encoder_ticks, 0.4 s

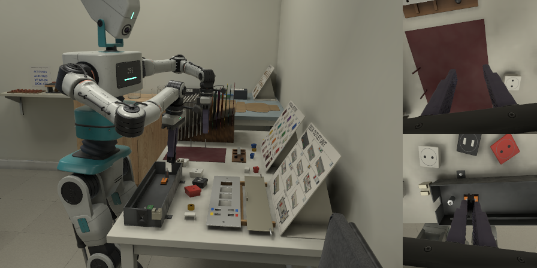R joints 69 24 -76 114 -100 99 89, 336 -38 139, -10 7 -99, -2 -100 -7, 11. L joints 95 73 -102 121 88 -84 -122, 375 326 149, 0 0 -100, 19 -98 0, 50. Torso joints 392. Base. Camera 822 -1288 579, -27 93 -26, 96 28 1
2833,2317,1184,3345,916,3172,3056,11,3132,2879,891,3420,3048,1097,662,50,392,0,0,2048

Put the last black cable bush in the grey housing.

2819,2170,1138,3305,883,3144,3027,0,3132,2879,892,3420,3048,1097,662,50,392,0,0,2048
